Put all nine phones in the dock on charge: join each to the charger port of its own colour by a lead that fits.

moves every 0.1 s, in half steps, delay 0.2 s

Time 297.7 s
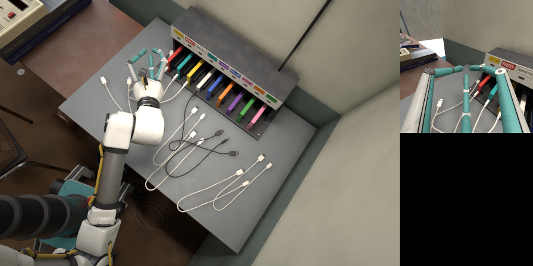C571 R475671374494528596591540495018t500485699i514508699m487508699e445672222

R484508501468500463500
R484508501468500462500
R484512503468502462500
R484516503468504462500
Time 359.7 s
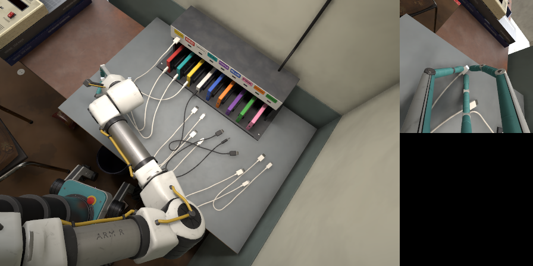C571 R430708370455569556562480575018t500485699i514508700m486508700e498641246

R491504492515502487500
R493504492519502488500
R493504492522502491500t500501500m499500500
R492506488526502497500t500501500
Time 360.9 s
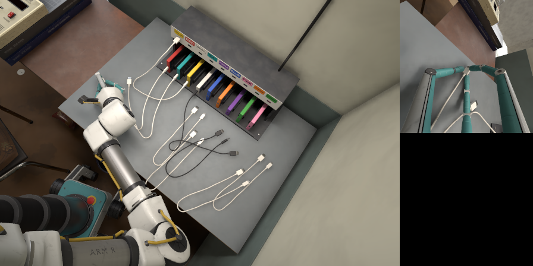C571 R429709368460558571561460568013t500488699i512507700m488508699e491649234

Rt500501499i496498498m501498499
Rt500505498i490495496m506495497
Rt500507497i486493496m510492496
R498498499i487494496m510493496
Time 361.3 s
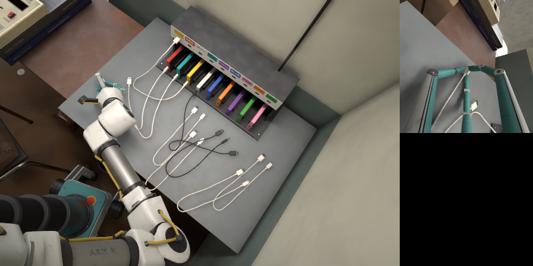C571 R429709368460558571562460568011t500490699i512506699m489507699e491649234

hold
R499498498m511495496
Ri488496496
R499498498
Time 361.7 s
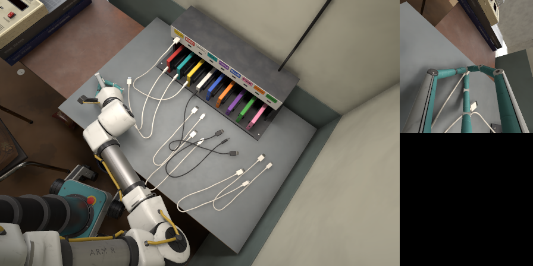C571 R428708368460558571562460568008t500492698i510505699m490506699e491649234

hold
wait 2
R498494499
R498490499
R498484499t500504499i488498496m511495496
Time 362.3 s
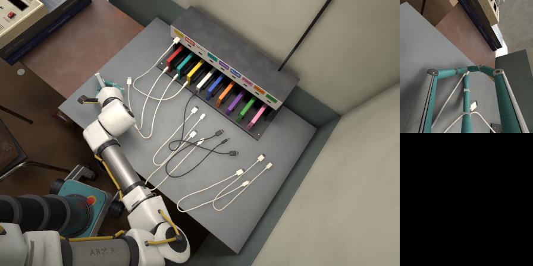C571 R428708368460558571561460568007t500493698i510505699m490507699e491649234

R498478499t500501500i493500498m509496497
R498474499i496501499m508495497
R498472499t500502499i498500500m506495497
R498476499t500503499
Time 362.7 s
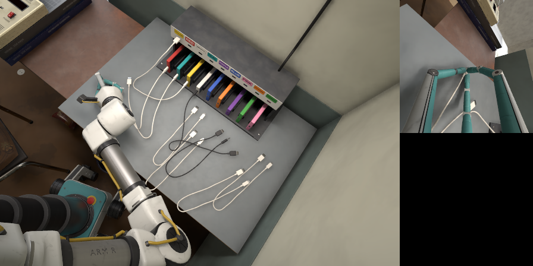C571 R429706367460559571561460568004t500492699i506504698m492507699e492648233

R498482499
hold
hold
Rt500504499i499499500m504495498
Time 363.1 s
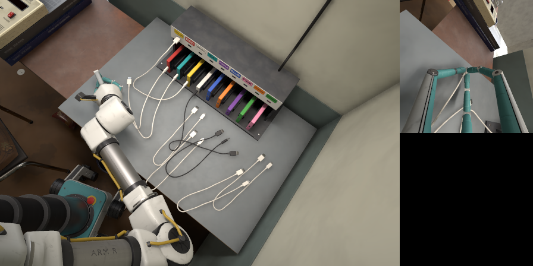C571 R429703367460559571562460568005t500491699i506504698m492507698e493648234

hold
hold
hold
Rm504494497
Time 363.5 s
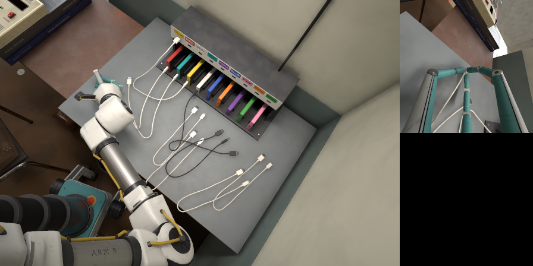C571 R429703367460559571561460568005t500491699i506504699m492506698e493648234

hold
hold
hold
R517474478500504515500t500505498i499499499m506494498
R537452456500510529500i499498499
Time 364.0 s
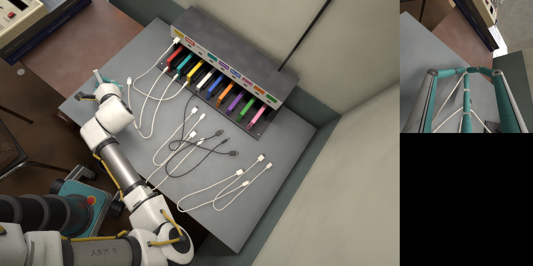C571 R429703367460559571561460568005t500491699i506504699m491506698e493648234

R560436441499512540500t499506498
R576430438500514544500
R589434447503514545500
R598440457505516544500
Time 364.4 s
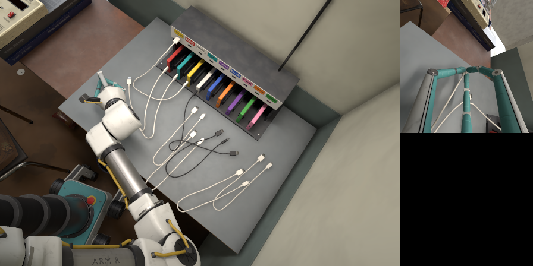C571 R433697362456554572568468565004t500491699i506503698m492506698e497642227

R601448468506518542500t499506498i500499500m506493497
R605454480508522541500
R601462489507524540500e532424482
R597468497507526540500
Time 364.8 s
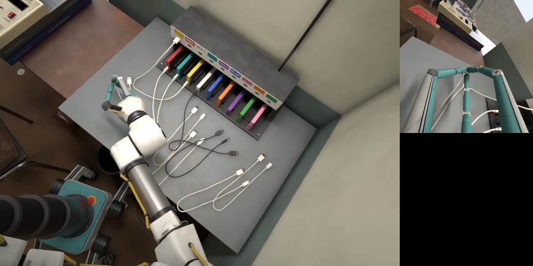C571 R449686355451539578581486558004t500491699i506503698m492506698e509621217

R587476504507528540500
R580480510507528540500
R571484515507530538500
R563488517506530536500
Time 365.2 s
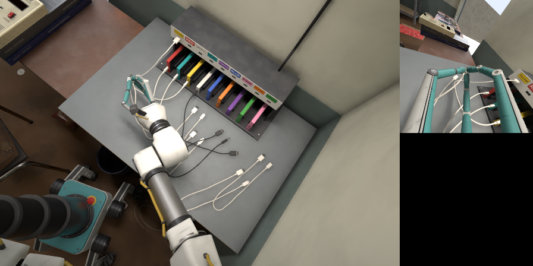C571 R465680355456525586589503545005t500491699i507503698m492506698e511615215

R556490519506530536500
R552490522504532536500t499507497m506492497
R547492524504532536500m505492497
R543494525504532534500
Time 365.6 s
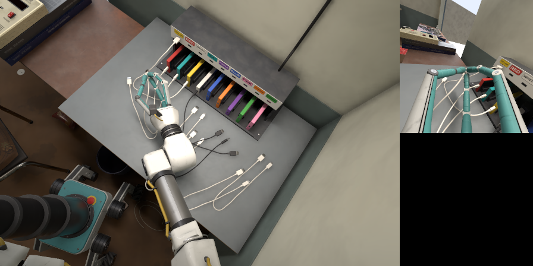C571 R475678357464515592593518533004t500491699i507503698m492506698e510617214

R537494527504532534500
R535494527504532536500
R531494528502532537500
R529496529502532537500
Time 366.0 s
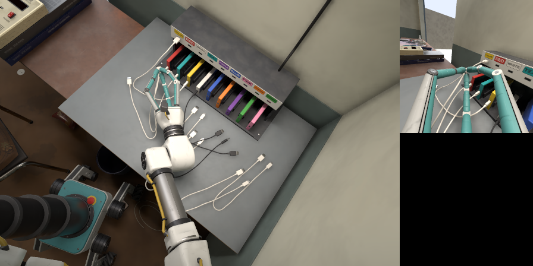C571 R485677362481506598591538516004t500492698i507503698m491506698e504628212

R525496528502532537500
R524494531502534537500
R522494531502532537500
R520494532502532537500
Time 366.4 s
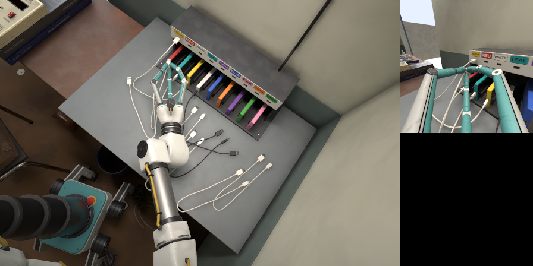C571 R492676367497501600583556502004t500492698i507503698m491506698e497638211

R518494532501532537500
R515494531501532537500
R513494531501530537500
R511496530502528535500
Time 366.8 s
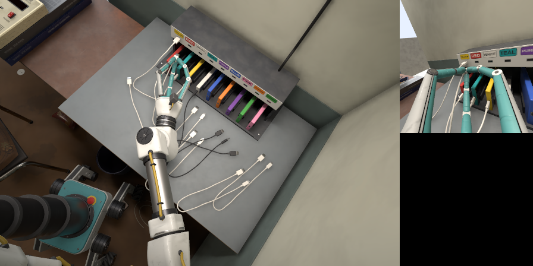C571 R497675372515501599569572489004t500492698i507503698m491506698e495642216

R510496528502528535500t500505499i494497498m506496498
R510496526501526533500
R508496521500520523500
hold
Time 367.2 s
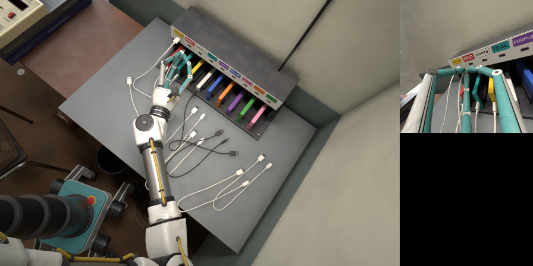C571 R500675377530504595551584481004t500492699i506503698m491506699e493646223

hold
Rm507494497
hold
hold
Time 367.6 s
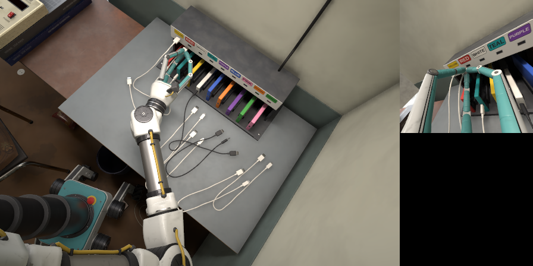C571 R502675379536506593543587478004t500492699i505503698m491507699e492647225

hold
R498498499508506498500
R498498501515512495500
R496500501513514496500m506495498
R497498503510514497500
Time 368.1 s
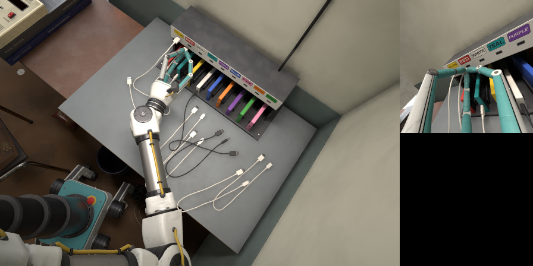C571 R502675379538503592543588479004t500492699i506503698m492506699e489650225

R497496503504512499500
R497498503502510499500
hold
hold
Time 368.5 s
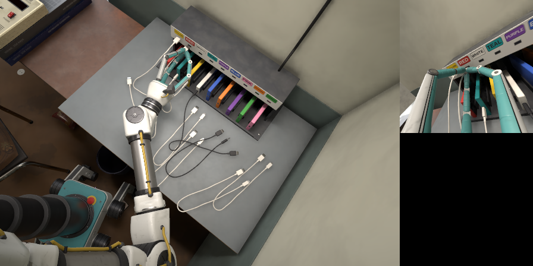C571 R502675379545499590543588480004t500492699i505503698m491506699e483655226

hold
hold
hold
R498498501503502503500
R498498501506502507500
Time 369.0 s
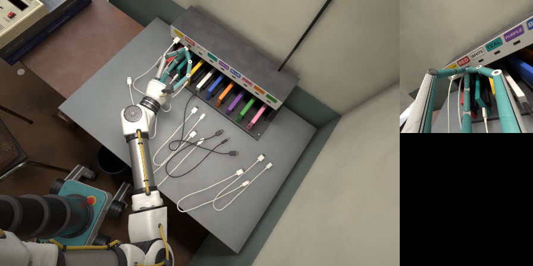C571 R502675380546499589542588479004t500492699i505503698m491506699e482656227

R499498502506502507500
R501498502505500503500
R501496502502496501500
R502496501502492499500
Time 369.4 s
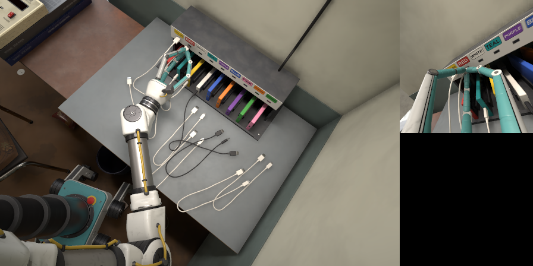C571 R502675380547498588540590481004t500492699i505503698m491506699e481657227

R502496501500490500500
R502498501500488500500
hold
Rt500506498i494496498m508494497
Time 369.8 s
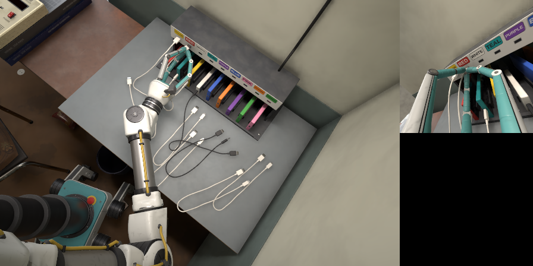C571 R503675380542498591540590484004t500492699i505503698m491506699e483655226

Rt500507497i493496497m509493496
Rt500508497i491495496m510493496
Rt500509497
Rt500507498i492496497m509493496
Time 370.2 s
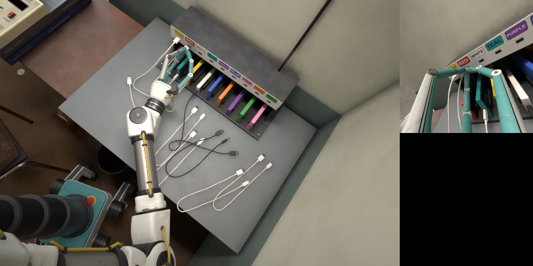C571 R503675381540498592541590485003t500492698i505503698m492506699e483655226

Rt500508498i491495497m510492496
hold
Rt500508497
Rt500509497i491495496m511492495
hold
R500498500t500510496i489493495m513490494
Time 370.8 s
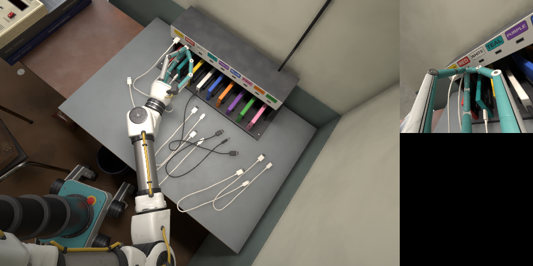C571 R503675381540498592541590485003t500493699i505503698m492507699e483655226

R502498499500496500500t500514495i484491493m518488492
R504498501500492500500i484491492
R506496500500490500500
R507496502500488500500
R507496504500490500500m518487492
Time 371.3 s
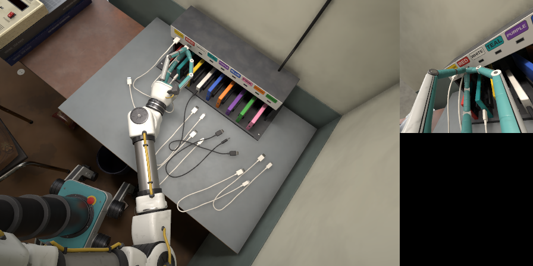C571 R503675380539498592541590485002t500493698i504502698m492507699e484654225

R507496504500492500500t500514495
R506496505t500512496i488493495m515489494
R506496505t500513495i486492494m517488492
R504496507t500514494i485491493m518487491
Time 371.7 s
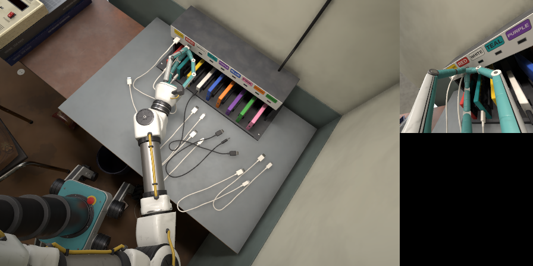C571 R504676381533498594541590487001t500493698i503502697m493507699e486652224

R504494507
hold
hold
hold
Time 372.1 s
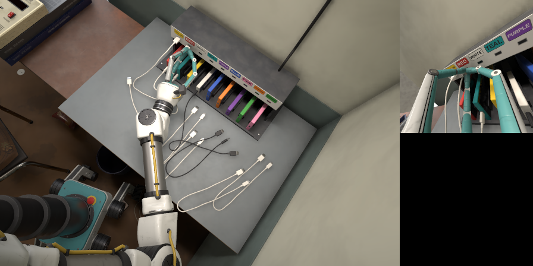C571 R505676381532498595542590488001t500493698i503502697m493507698e487652225

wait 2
R501496502t500512496i487493494m515488493
R498496501t500502498i497498498m505494497
R498496499t500492501i508505501m495500500
R496496495t500489501i512507502m491502501
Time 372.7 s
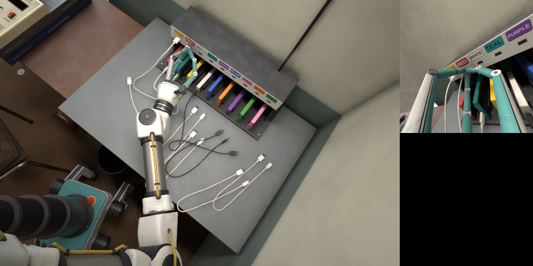C571 R505675381532498595542590488001t500493698i503502697m493507698e487652225

R492496488t500489502i513508503m491502502
R489496483499500498500t500495501i506504502m494502501
R484496480494502487500m498501500
R482494482488504474500t500501500
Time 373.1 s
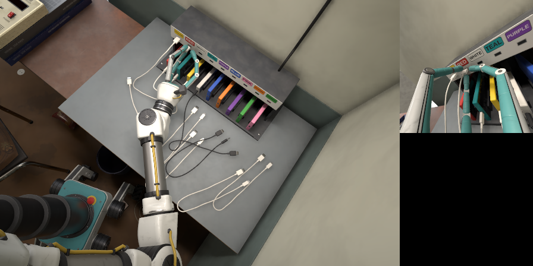C571 R505675381533498595542590488021t500482699i515508699m485509699e487652224

R481496487482506466500m501500500
R485494492479506463500
R486496496478508461500
R489496499478508461500
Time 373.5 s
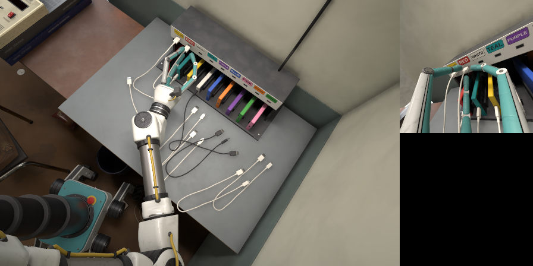C571 R503675378534499594550585482025t500482700i516510700m484509699e489649223

R490496501478508461500
R492496500478508461500
R492496502478508461500
R492496502478508461500
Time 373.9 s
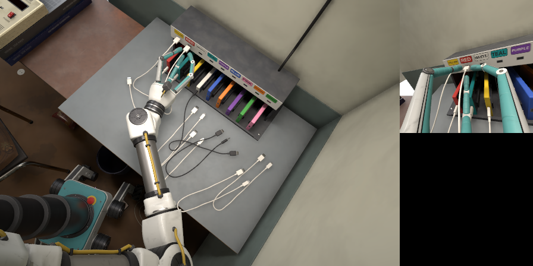C571 R501675378539504592567567469024t500482700i516510700m484509699e493646226

R490496503478508461500
R490496503478508461500
R490496503478506461500
R490496503478506461500
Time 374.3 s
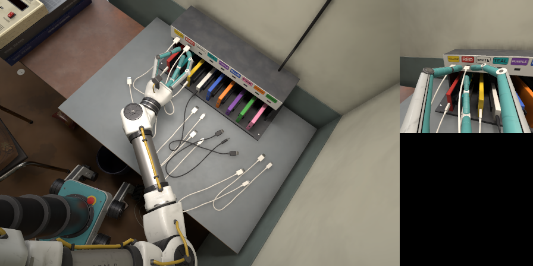C571 R501675378544506590578546458024t500482700i516510700m484509699e495645230

R490498503478508461500
R492498502478508461500
R492498502478508461500e501500525
R492496502480508462500e501500525
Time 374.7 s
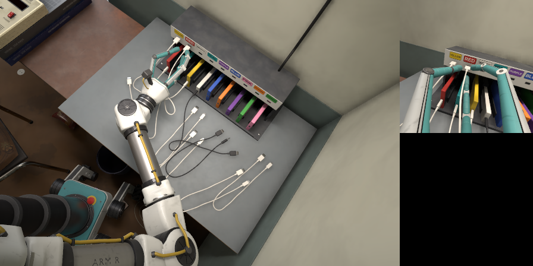C571 R500675379549507587584523451024t500482700i516510700m484509699e495646233

R492498502486506473500
hold
hold
hold
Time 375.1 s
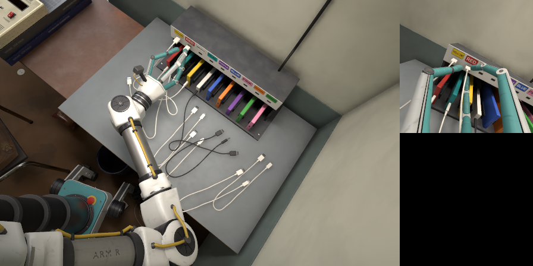C571 R500675379553507584584504446024t500482700i516510700m484509699e495646236

hold
hold
hold
hold
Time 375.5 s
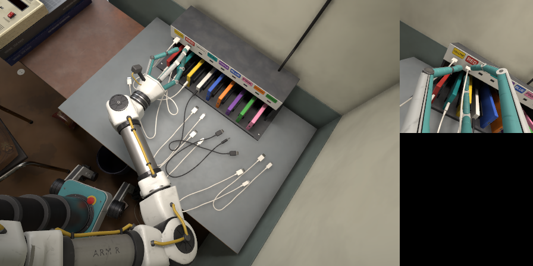C571 R500675379554507584584501446024t500482700i516510700m484509699e494646237

R499496496t500501499i498498499m501499499
R501498496499500498500t500508498i490494497m509494497
R503498495t500502500i498498500m501499500
Rt500504499i494496498m506497499
Rt500498501i503502501m497502502
Rt500500501i499500501m500500501
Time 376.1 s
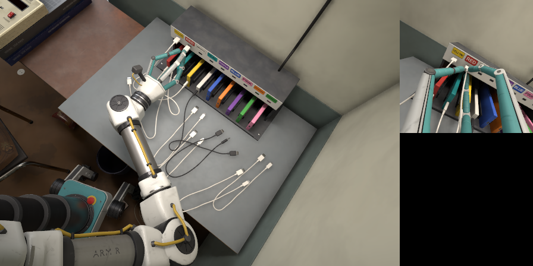C571 R500676379554506584584500446013t500486699i511506699m489506698e495646237

Rt500502501i499500501m502499501
Rt500504500
Rt500505500i497498500m503498500
Rt500506498i492496497m507496497
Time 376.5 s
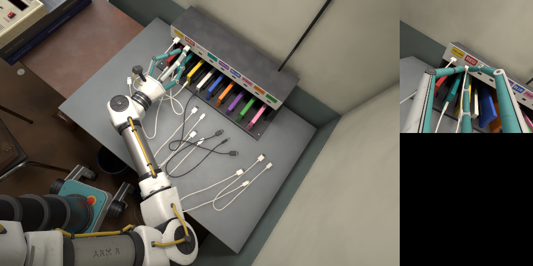C571 R500676378554506584584500446009t500488699i509505699m491505699e495646237

Rt500501500i499500500m501499500
Rt500505498i494496497m508496497
Ri494496498
hold
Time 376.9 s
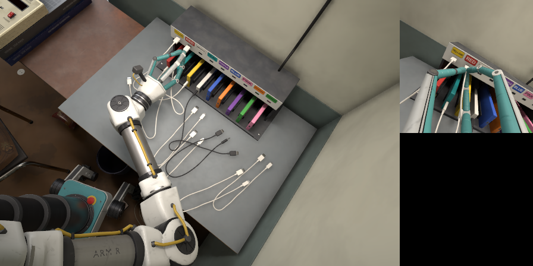C571 R500676379554506584584500446002t500492699i506504698m493504699e495646237

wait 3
R498496501
R501496504
Rt500505499
R504496505
R507496508
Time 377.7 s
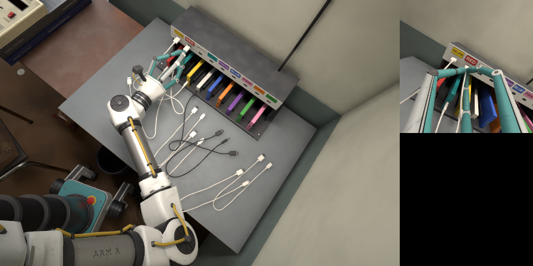C571 R500676379554507584584500446001t500493698i506503698m494503699e495646237

R509494510500500500500m507496497
R512494511
R512494513t500506498i493496497m509495497
R512496513i491495496m510494496
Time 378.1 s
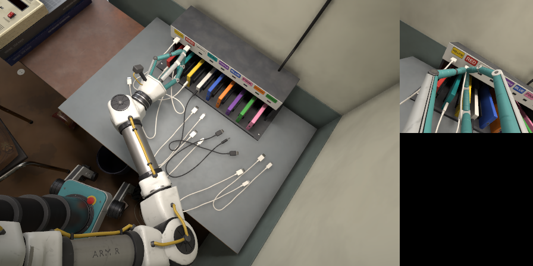C571 R501675379554507584584500446001t500493698i506503698m494504699e495645237

R510496512t500508497i490494496m511493495
R512494511t500509497i488493496m513492495
R512494511t500510497i487493495m514492495
R514494513t500511496i486492494m515491494
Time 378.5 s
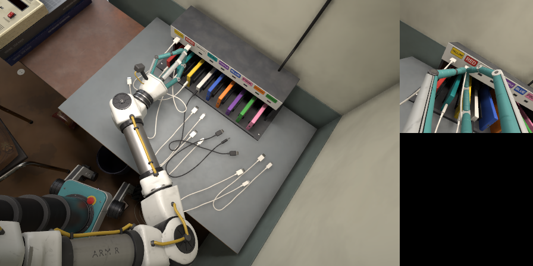C571 R501676380554507584584500446001t500493698i506503698m494504698e495645238

R514494513t500512496i484491493m517490493
R517494514t500513495i483491492m518490492
Rt500514495i482491492m519489492
Rt500515494i481491491m520488490
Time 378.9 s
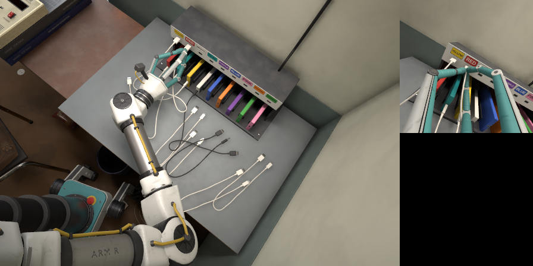C571 R502675380553507584584500446000t500494698i505501698m494504698e495645238

Rt500516494i480490491m522487490
Rt500517493i479489489m523486489
Rt500518493i478488489m524486489
Rt500519492i476488488m525485487
Rt500520492i475487488m527484487
Rt500521492i474486487m528484486
Rt500522491i473486486m529483485
hold
R514494511t500521492i474486487m528484486
R508496506t500520492i476487488m526484487
R502496499t500519493i477488489m525485488
R499498496t500518493i478488489
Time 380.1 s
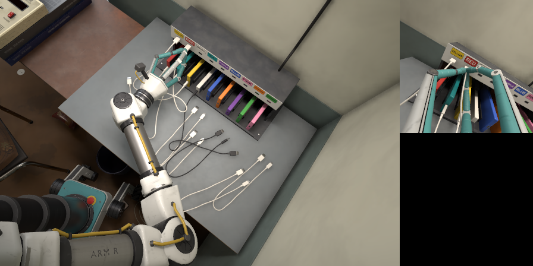C571 R502675380553507584584500446000t500494697i504501697m494504698e495645238

R496498493i478489489m524486489
R496498493t500516494i480490491m522487490
Rt500511497i487494495m515491494
Rt500506499i494498498m509495497
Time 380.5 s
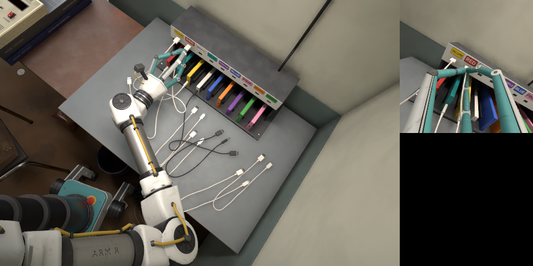C571 R501675380554507584584500446000t500493698i504501697m494503698e495645237

Rt500505499i495499499m507496498
hold
Ri494498498
Rm508495497
hold
Rt500506498
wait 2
R495496497
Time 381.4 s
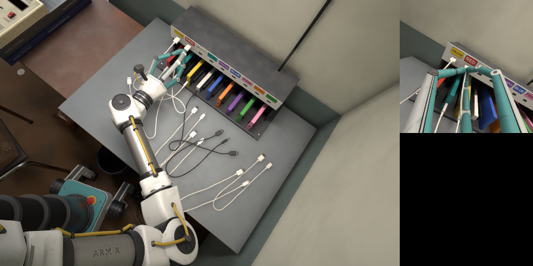C571 R501675379554507584584500446000t500493699i505501698m494503699e495646237

R494496493
hold
hold
hold
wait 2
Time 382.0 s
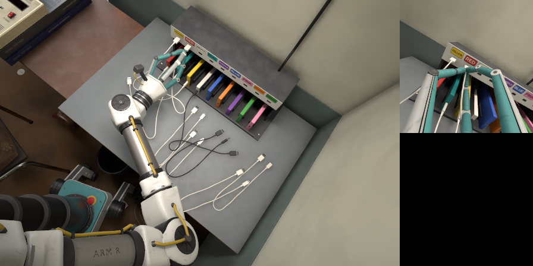C571 R501675379554507584584500446000t500493699i505501698m494503699e495645237

Rt500505498i495499498m506496497
R495498497t500498500i501503500m500500499
Rt500491501i508507501m493504500
Rt500489501i510508501m491505500
R494496495m491505501
R493494492m496502501
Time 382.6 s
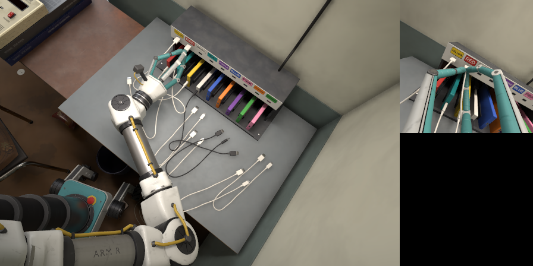C571 R501675379554507584584500446011t500487699i510506699m490506699e495646237

R491490484
R489486476
R485480465
R484476459501498502500t500502500i499499500m502499500
